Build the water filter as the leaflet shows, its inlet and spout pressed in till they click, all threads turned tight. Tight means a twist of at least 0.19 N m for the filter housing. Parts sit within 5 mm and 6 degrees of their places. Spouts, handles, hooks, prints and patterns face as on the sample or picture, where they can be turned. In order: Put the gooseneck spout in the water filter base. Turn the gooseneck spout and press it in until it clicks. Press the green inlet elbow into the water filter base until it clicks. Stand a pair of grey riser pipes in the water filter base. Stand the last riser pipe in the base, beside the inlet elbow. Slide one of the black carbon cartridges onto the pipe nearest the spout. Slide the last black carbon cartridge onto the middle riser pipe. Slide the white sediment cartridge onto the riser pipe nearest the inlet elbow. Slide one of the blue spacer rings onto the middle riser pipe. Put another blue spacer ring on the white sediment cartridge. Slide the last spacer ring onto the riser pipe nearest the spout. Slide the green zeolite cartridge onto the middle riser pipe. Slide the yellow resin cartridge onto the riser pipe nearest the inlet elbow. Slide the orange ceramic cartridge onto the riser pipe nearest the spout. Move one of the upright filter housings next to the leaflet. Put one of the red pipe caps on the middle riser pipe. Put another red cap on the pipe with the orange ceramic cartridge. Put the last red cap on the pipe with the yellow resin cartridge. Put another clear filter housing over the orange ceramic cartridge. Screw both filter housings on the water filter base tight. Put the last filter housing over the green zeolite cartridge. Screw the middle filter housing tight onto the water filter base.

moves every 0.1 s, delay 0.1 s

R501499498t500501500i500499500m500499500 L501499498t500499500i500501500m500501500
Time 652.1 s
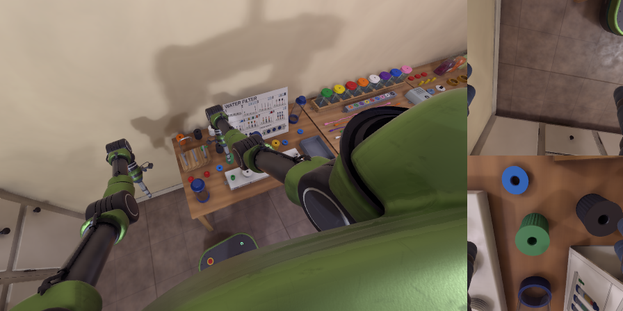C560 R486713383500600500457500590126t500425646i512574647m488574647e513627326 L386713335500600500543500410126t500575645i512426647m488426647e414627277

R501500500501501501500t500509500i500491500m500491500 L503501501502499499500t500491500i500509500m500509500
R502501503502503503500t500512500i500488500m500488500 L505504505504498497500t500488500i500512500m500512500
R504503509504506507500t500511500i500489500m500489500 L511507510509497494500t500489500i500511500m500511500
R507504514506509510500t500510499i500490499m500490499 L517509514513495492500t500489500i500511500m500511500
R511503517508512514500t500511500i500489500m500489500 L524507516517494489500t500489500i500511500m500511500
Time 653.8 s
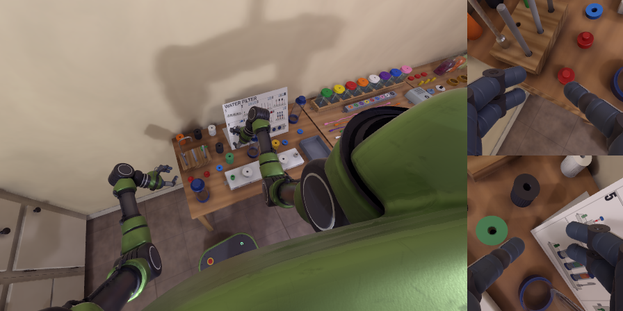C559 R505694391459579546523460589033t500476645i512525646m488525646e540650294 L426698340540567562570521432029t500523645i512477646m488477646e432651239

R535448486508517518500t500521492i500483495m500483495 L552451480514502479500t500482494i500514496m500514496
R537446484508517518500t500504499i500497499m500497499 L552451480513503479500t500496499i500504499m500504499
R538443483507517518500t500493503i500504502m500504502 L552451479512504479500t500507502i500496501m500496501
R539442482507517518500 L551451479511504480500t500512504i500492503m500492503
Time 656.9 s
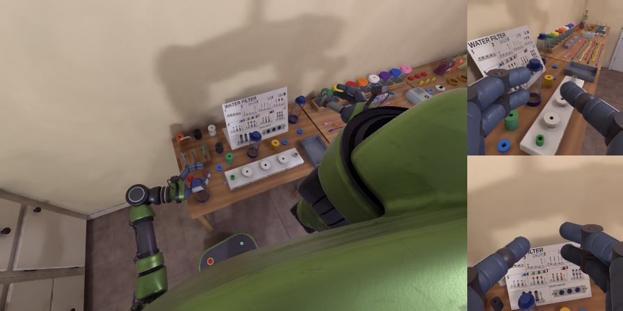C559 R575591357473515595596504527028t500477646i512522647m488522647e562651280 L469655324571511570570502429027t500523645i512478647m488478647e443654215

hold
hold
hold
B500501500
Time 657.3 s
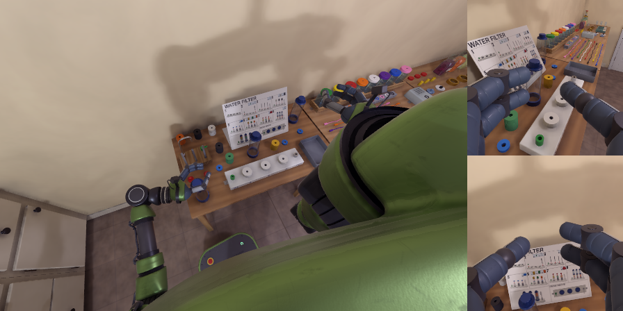C559 R575590357473515595596504527028t500477646i512522647m488522647e563651280 L469655323571511570570502429027t500523645i512478647m488478647e443654215

B502508498
B505520495
L497499498500500499500 B509534491
L493500497 B511546489
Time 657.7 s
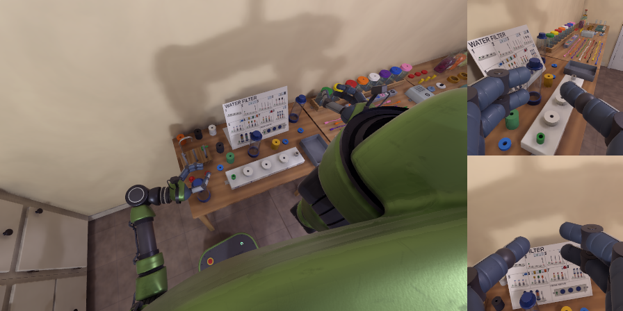C559 R574591356472515595596504527028t500477646i512522647m488522647e559651279 L468655323571512570570502429027t500523645i512478647m488478647e440654214

R491497497 B514555487
B515561486
B516563484
B516562484
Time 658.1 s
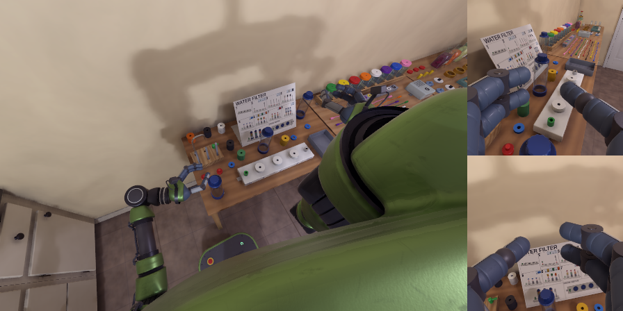C559 R575590356473515595596504527028t500477646i512522647m488522647e563651280 L469655323571510570570501429027t500523645i512478647m488478647e444654215

B515557486
L503499500 B513550488
B510540490
B507529493
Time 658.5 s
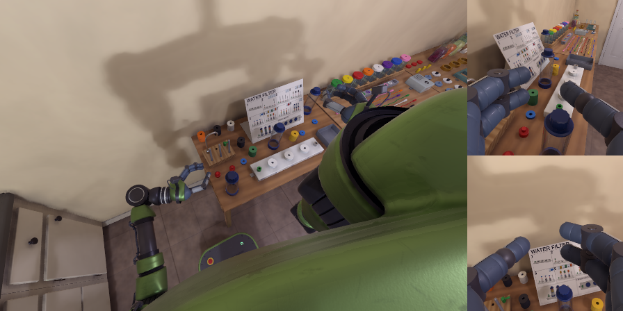C559 R576590357473515595596504527028t500477646i512522647m488522647e564651280 L470655323571510570570501429027t500523645i512478647m488478647e445654215

B503515496
R506501500500500501500
hold
hold
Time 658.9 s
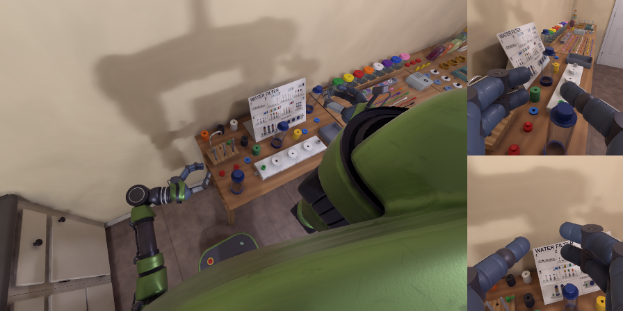C559 R576590357473515595596504527028t500477646i512522647m488522647e564651280 L470655323571511570570501429027t500523645i512478647m488478647e444654215

hold
hold
hold
hold
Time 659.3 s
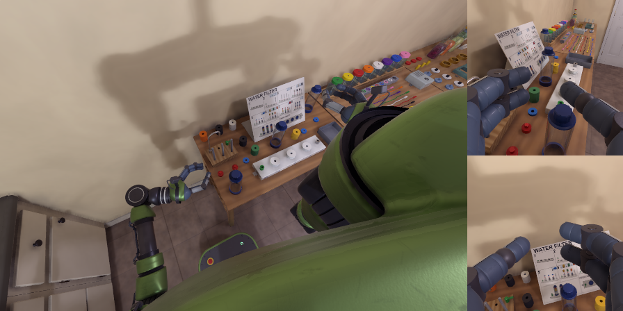C559 R575590357473515595596504527028t500477646i512522647m488522647e562651280 L469655323571511570570501429027t500523645i512478647m488478647e443654214

hold
hold
hold
hold
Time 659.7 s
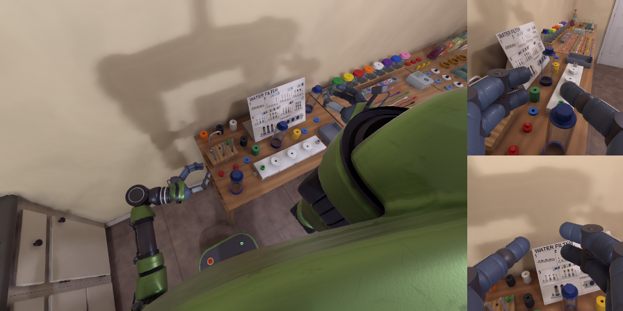C559 R575590357473515595596504527028t500477646i512522647m488522647e562651280 L469655323571511570570501429027t500523645i512478647m488478647e443654215

hold
hold
hold
R499501498 L499502498
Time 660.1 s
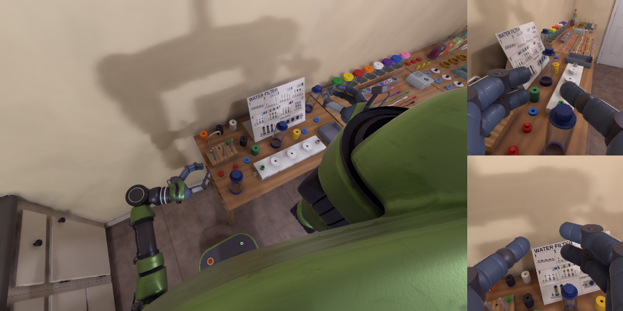C559 R575590357473515595596504527028t500477646i512522647m488522647e563651280 L469655323571511570570501429027t500523645i512478647m488478647e443654215

R500506498e500506500 L500506499e500506500
R500511498e500512500 L500512499e500512500
R500517498e501519501 L500517499e500519500
R499522498e501524501 L500522498e500524500
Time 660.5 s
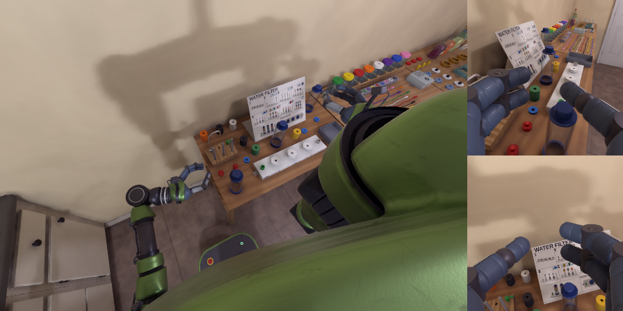C559 R575591357473515595596504527028t500477646i512522647m488522647e562651280 L469656323571511570570501429027t500523645i512478647m488478647e443654215

R499527499e500527500 L499527498e500527500
R499532498e497530498 L499532498e500529500
R500533498e496530498 L499534499e500529500
R500532498e497530498 L500532499e500529500
